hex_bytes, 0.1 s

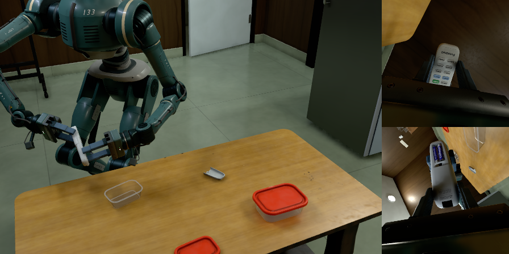R -422 671 1125, 93 18 -31, -3 90 43, 49. L -362 704 1058, -91 16 -38, 2 -90 -43, 44. Base. Camera 1385, -1 50 87, 100 2 0

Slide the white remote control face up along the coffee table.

800800800800800800610800800800800800800B21800800800
